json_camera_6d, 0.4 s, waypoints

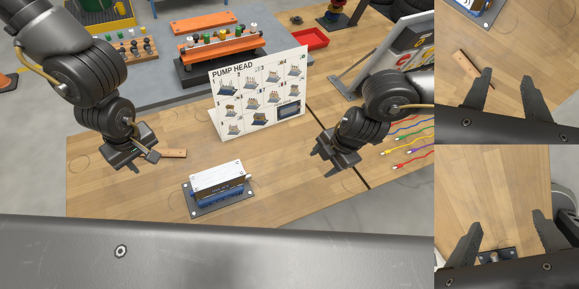R 327 59 637, -1 49 87, 35 82 -46, 68. L -196 49 540, 0 50 87, -74 58 -33, 40. Base. Head 3 60. Camera 766, 0 -50 -87
{"right": {"position": [0.327, 0.059, 0.637], "rotation": [0.938, -0.297, 0.176, 0.346, 0.817, -0.461], "gripper": 0.068}, "left": {"position": [-0.196, 0.049, 0.540], "rotation": [0.669, 0.645, -0.370, -0.743, 0.579, -0.335], "gripper": 0.040}, "base": [0.000, 0.000, 0.000], "head": [0.050, 1.051]}

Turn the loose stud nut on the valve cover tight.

{"right": {"position": [0.326, 0.059, 0.637], "rotation": [0.938, -0.298, 0.176, 0.346, 0.817, -0.461], "gripper": 0.068}, "left": {"position": [-0.196, 0.049, 0.540], "rotation": [0.669, 0.645, -0.370, -0.743, 0.579, -0.334], "gripper": 0.040}, "base": [0.000, 0.000, 0.000], "head": [0.049, 1.051]}
